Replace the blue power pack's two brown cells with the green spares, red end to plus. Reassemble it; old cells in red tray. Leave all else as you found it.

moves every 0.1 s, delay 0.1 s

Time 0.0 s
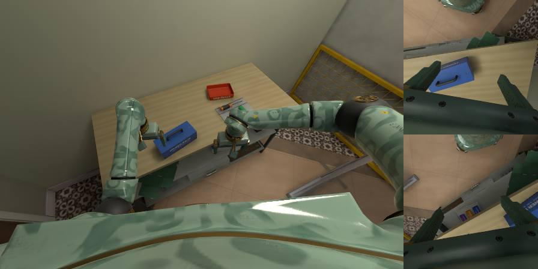C557 R529656327500600500400500490110e588567305 L444645326500600499401500490110e445607257

hold
B501499502
B504495506
R500500500 L500500500 B507491513
B511486519
B515482525
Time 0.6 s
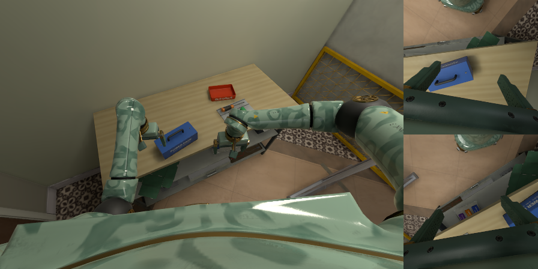C557 R529656327500600500400500490110e589567305 L444645327500600499401500490110e445607258

B519478530
B522474536
B524472540
B525470543
B528467546
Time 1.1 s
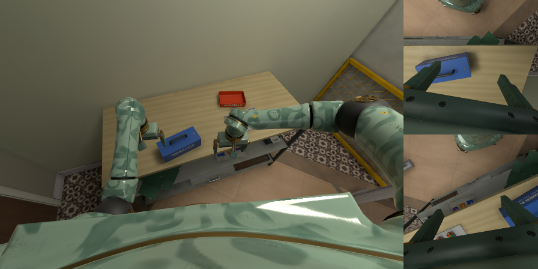C557 R529656327500600500400500490110e588567305 L444645327500600499401500490110e445607257

B529466547
B530466549
B531465550
B530465549
B529466548
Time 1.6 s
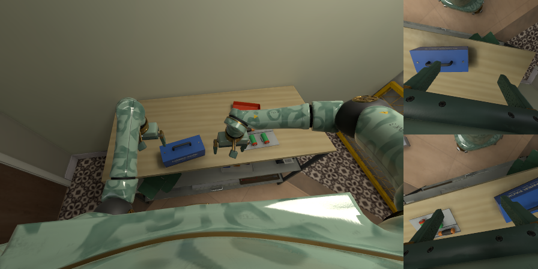C557 R529656327500600499400500490110e588567301 L444645326500600499401500490110e443607256

B528468546
B526469543
B524472539
B521476534
B518479529
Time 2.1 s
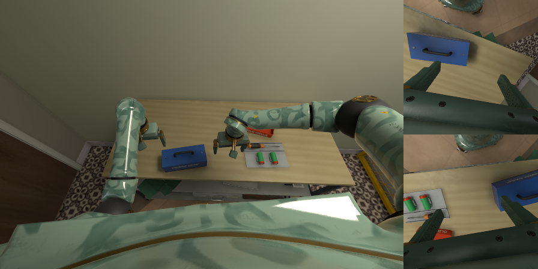C557 R528656327500600499400500490110e588567302 L444645326500600499401500490110e443607256

B514483524
B510487518
B507491512
B503496506
hold
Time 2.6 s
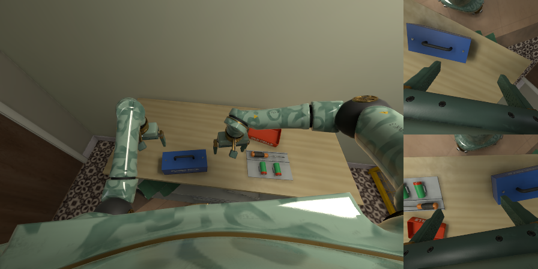C557 R528656327500600499400500490110e588567304 L444645326500600499401500490110e444607257

hold
hold
hold
hold
hold
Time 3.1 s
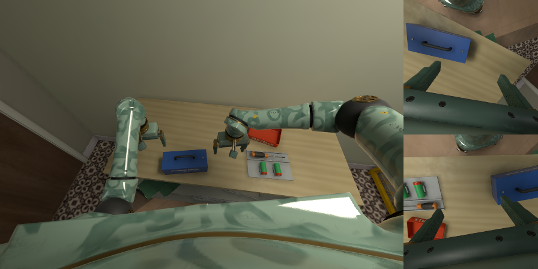C557 R529656327500600500400500490110e588567305 L444645326500600499401500490110e445607257

L501500500
L503500502502499499500
L506500506504498499500
L509500509505498499500
L511499512506498498500
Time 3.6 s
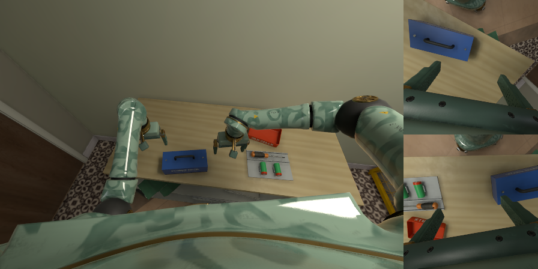C557 R529656327500600500400500490110e588567305 L447645329501600504401502487110e444607257

L513499514508498497500
L516500517510497497500
L519499520512497496500
L521497523514498496500
L523496525516498495500
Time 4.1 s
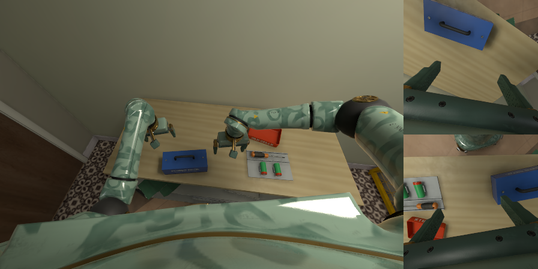C557 R529656327500600500400500490110e588567305 L456645340506597524402510484110e441607257

L525494526518499495500
L527491526520500494500
L529489526521501493500e491501497
L532486524522503493500e489501498
L534481524524506494500e490500499
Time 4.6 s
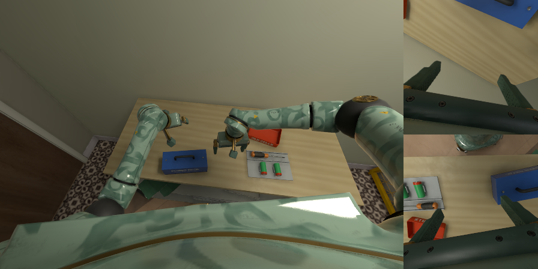C557 R529656327500600500400500490110e588567305 L469641353515583554404524489110e439607257

L535475525527510497500e489498503
L537467526531515503500e488496510
L540462523534519508500e487493515
L544462516535522511500e487491517
L547464507535525514500e487489519
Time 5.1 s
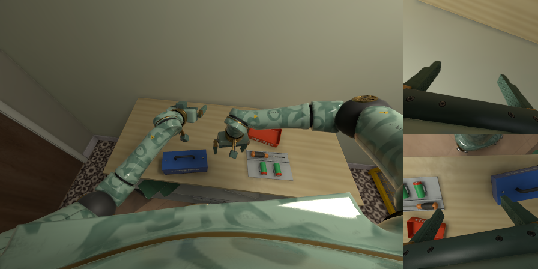C557 R529656327500600500400500490110e588567305 L493623368534540585406511533110e432604262

L549467499538530521500e485485524
L547475491541534528500e484480528
L542489483540536532500e484477529
L533505475536536533500
L521520471532536533500
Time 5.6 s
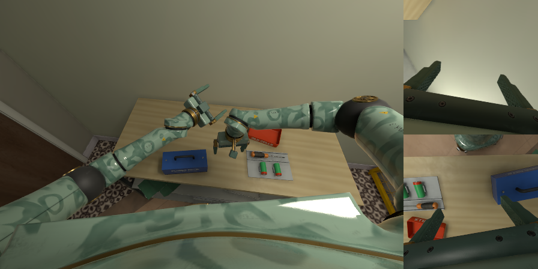C557 R529656327500600500400500490110e588567305 L515613363570512571448441561110e426597274

L506532470528535533500e485475523
L492540472523533532500e487476519
L479544476518530531500e488477517
L469543481514527530500e489478515
L463540485510524527500
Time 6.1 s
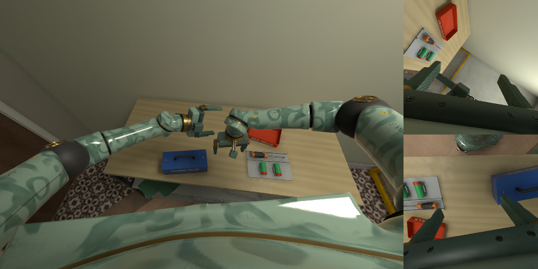C557 R529656327500600500400500490110e588567305 L511635347587542526534411530110e417582286

L460535489507520524500
L462527493505516520500
L466520496504513517500e495489506
L474514497502509512500e497493504
L485508498501505507500e498495503
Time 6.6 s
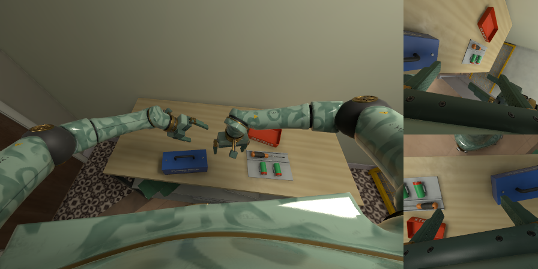C557 R529656327500600499400500490110e588567305 L494648343573568509567426509110e414576290

hold
L499500500
hold
hold
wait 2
R509498503500507502460
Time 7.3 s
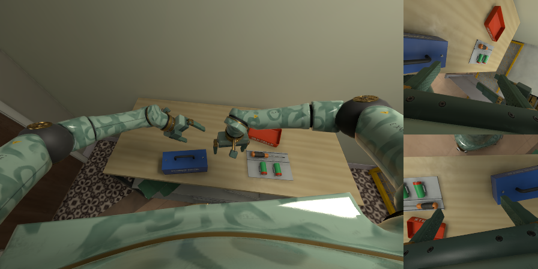C557 R529656327500600500400500490110e589567305 L491650343571571507570429507110e413574290

R520497507499515504460
R533496510498524506460
R543494514497533508460
R548493517496538509465
R550493518494538509500
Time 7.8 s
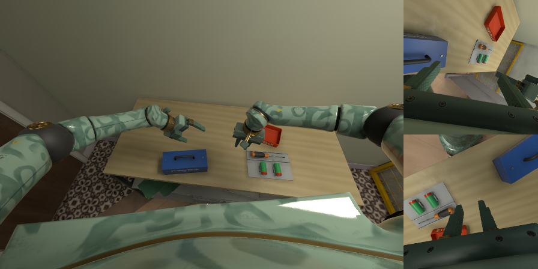C557 R544654333489599498406490533020e601566298 L491650343571571507570429507110e413574290

R552492518492539509500
R550492518491538509500
R551492518490538509500
R550492517488537509500
R547493516487535508500
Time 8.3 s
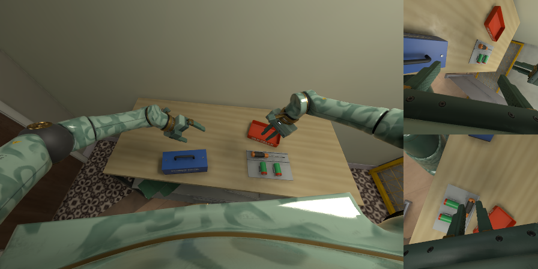C557 R573649343470595496456490589020e615564287 L491650343571571507570429507110e413574290

R542493515488532507500
R531494511491523505500
R520496507494514503500
R509498504497507501500
hold
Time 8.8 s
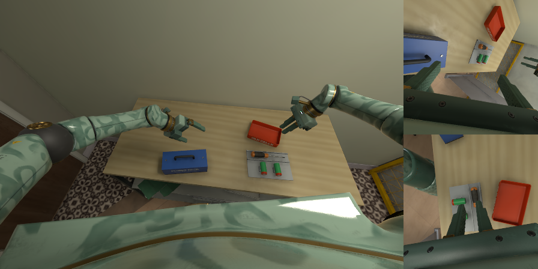C557 R591646350458591496502505600020e614564288 L491650343570571507570429507110e413574290

R500500500
R500500499
hold
L500499499
hold
Re501502499 Le498501501
R500499500
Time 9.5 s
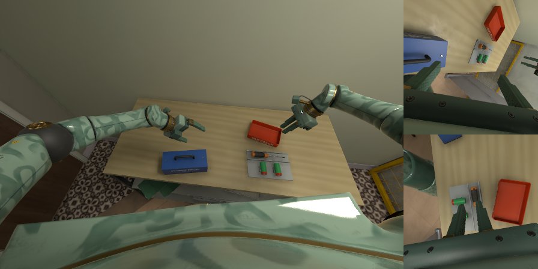C557 R591646350458591496501505600020e614564288 L491649343571571507570429507110e413574290

Re503503499 Le496502502
Re504504498 Le495503502
Re505505498 Le495504502
Re505504498 Le495503502
Re505506498 Le494504502
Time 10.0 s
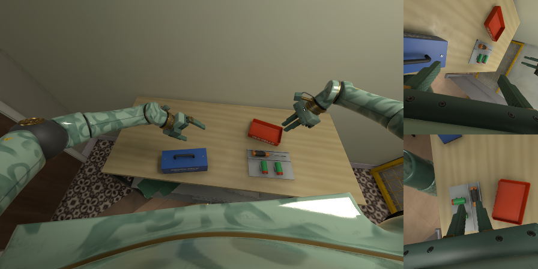C557 R591641350458591496501505600020e616561287 L491645343570571507570429507110e410571291

Re505506498 Le494504503
Re505506497 Le494504503
R500499499e506508497 L500499499e493505503
Re506508497 Le493505503
Re505508498 Le494506503
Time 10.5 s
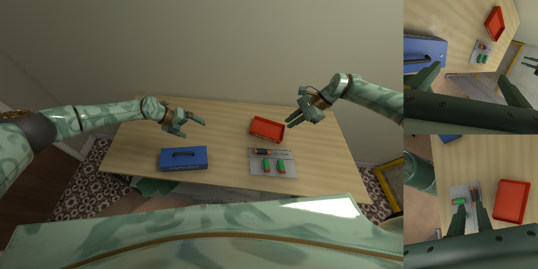C557 R591634350458591496502505600020e619557285 L491637343570571507570429507110e408565292

Re505509498 Le493506503
Re506511497 Le493507503
Re506511497 Le493507503
Re505511497 Le493507503
Re505512498 Le494507503
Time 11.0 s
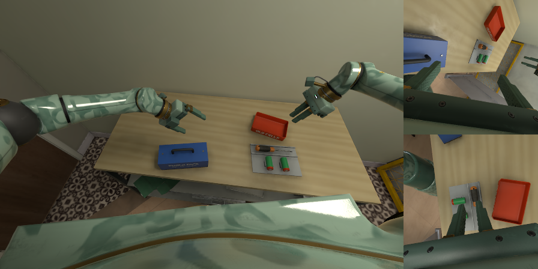C557 R591623349458591496501505600020e623552282 L491626342570571507570429507110e403558293

Re505512498 L500499499e494507503
Re504512498 Le494508503
R500499500e504513498 Le494508502
Re504513498 Le495508502
Re504512499 Le495508502
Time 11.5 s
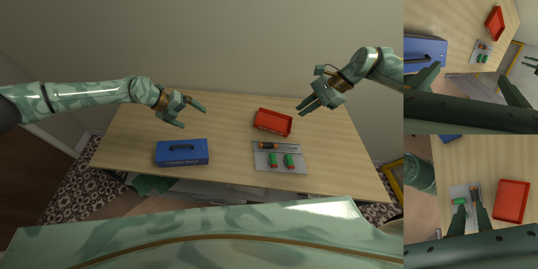C557 R591612348458591496501505600020e625547280 L491615341570571507570429507110e400551293

R500499499e504513498 Le495508502
Re503514499 Le495508502
Re503513499 Le496508502
Re503512500 Le496508502
Re502513500 Le496508502
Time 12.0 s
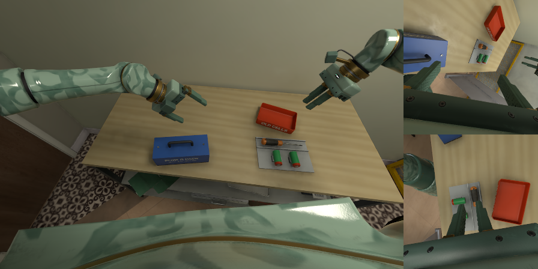C557 R591601346458591496501505600020e627543278 L491604339570571507570429507110e398544293

Re502513500 L500500499e496508502
Re502513500 Le496508502
Re502514500 Le496509502
Re502514501 Le496509502
Re502515501 Le496510502
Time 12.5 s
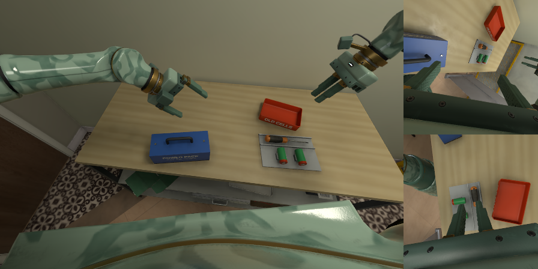C557 R592590344458591496501505600020e628540275 L492593337571571507570429507110e396538291

Re502516501 Le496510502
Re501516502 Le497510503
Re501516502 Le497510503
Re501516502 L500500499e497511503
Re501516503 L500500499e497511503
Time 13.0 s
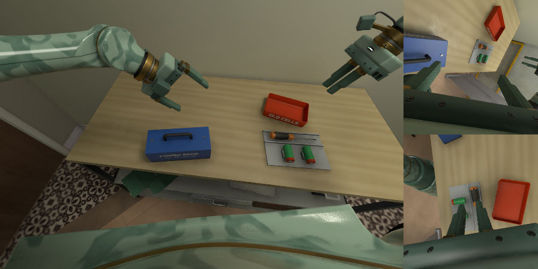C557 R592577340458591496502505600020e630537272 L492580333570571507570429507110e394531289

Re501514503 Le498509502
R500500499e500512502 Le498508502
R500501499e500510502 Le499507502
Re500510502 Le499507502
Re500510503 Le499507502
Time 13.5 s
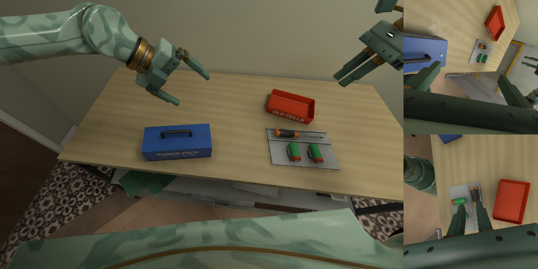C557 R592569338458591496501505600020e630535271 L492572331570571507570429507110e393527288

Re500509503 L500501500e499507502
Re500508502 Le499506502
Re500506502 Le499505502
hold
Re500505501 Le500503501
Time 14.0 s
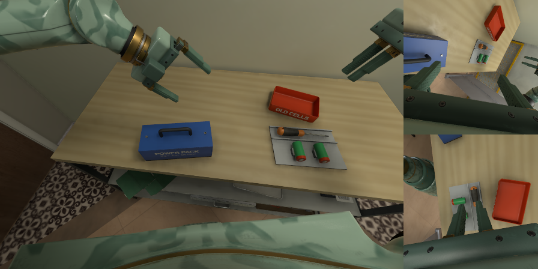C557 R592563336458591496501505600020e630533270 L493566329570571507570429507110e392524286

L500500499
R500502500e500504501 Le500503501
R500501500
hold
hold
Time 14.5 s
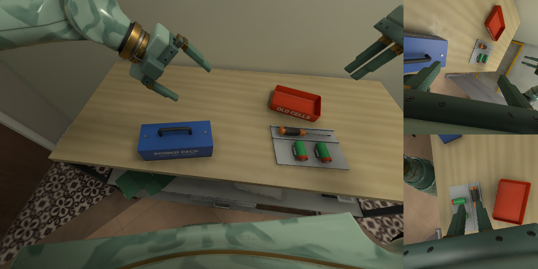C557 R592562335458591496501505600020e631533270 L493565328571570507570429507110e392524286

hold
hold
R500502500
R501511500500500497500
R502524500501500492500
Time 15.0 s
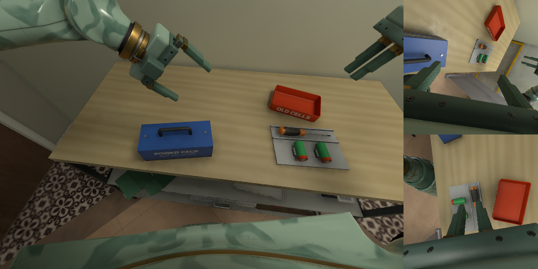C557 R593564335460592496501505600020e631534270 L493565328571570507570429507110e392524286

R503541500501500486500
R504554500502500482500
R505558500502500481500
R505553500502500482500
R503541500502500485500
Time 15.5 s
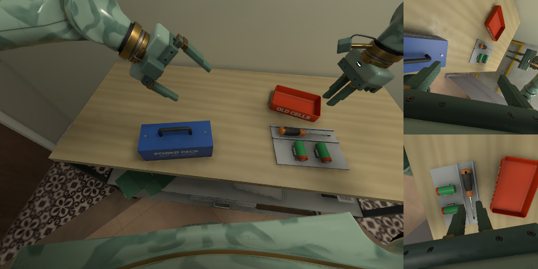C557 R595589335487599498502502600020e631538270 L493565328571571507570429507110e392524286

R502526500501500490500
R501512499
R500503499
hold
hold
hold
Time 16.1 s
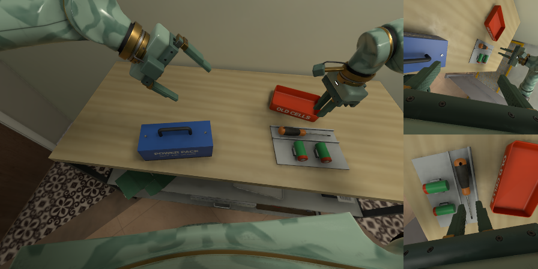C557 R595599335499600500502500600020e629541272 L493565328571571507570429507110e392524286

R503507498500501499500 L500500500500500500460
R507517496500502499500 L500500499500500500460
R511527493500503500500 L500499499500500500460
R513534491501503500500 L500499500500500500480
R512538491501503500500
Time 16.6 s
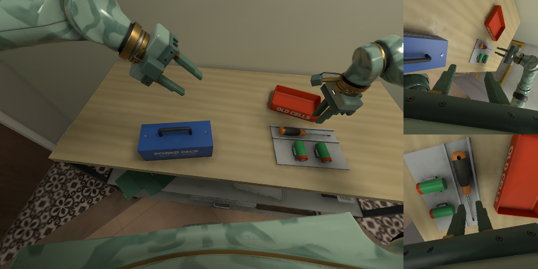C557 R599608333500600500506500600020e630542270 L493565328571570507570429507050e392524286

R508536493500503500500 L500500499
R504527497
R501518499
R500508499
R500502499
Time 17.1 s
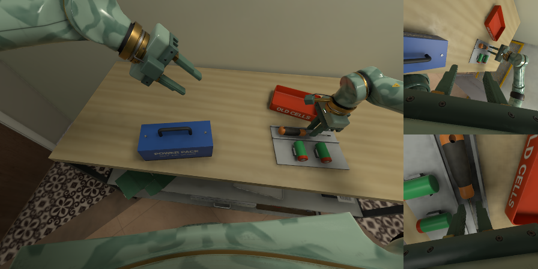C557 R602623331500600500509500600020e630547268 L493565328571571507570429507050e392524286

hold
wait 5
R500500500
R500502500
R499505499
R499505499
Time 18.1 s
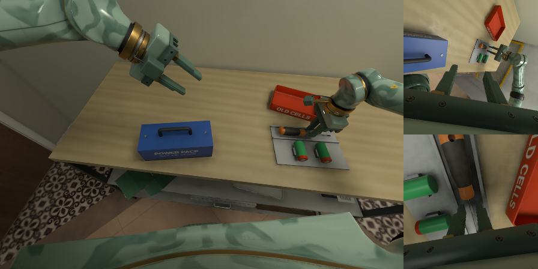C557 R602624331500600500509500600020e630547268 L493565328571570507570429507050e392524286

R499505500
R500505500
R500505500
R500505499
R500505499
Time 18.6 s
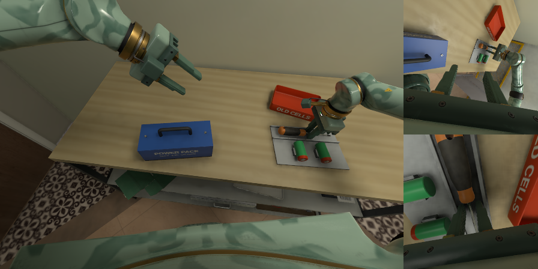C557 R602627331500600500509500600020e630548269 L493565328571571507570429507050e392524286

R500505500
R500499500
hold
R500500500
hold
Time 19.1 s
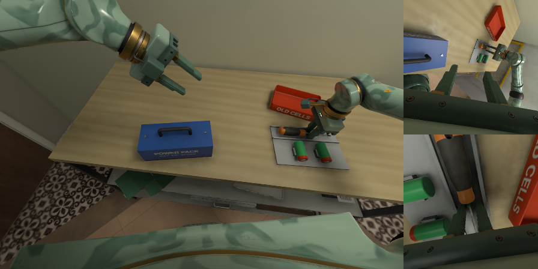C557 R602627331500600500509500600020e630548269 L493565328571571507570429507050e392524286

hold
hold
R500498500500500500480
hold
hold
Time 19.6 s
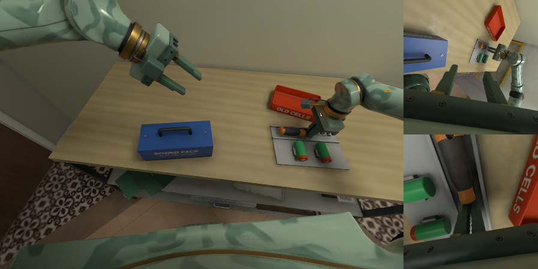C557 R602627331500600500509500600005e630548269 L493565328571571507570429507050e392524286

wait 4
R499488499
R499476499
R495465499500499501500
R488459500500499503500
R471466500499498508500
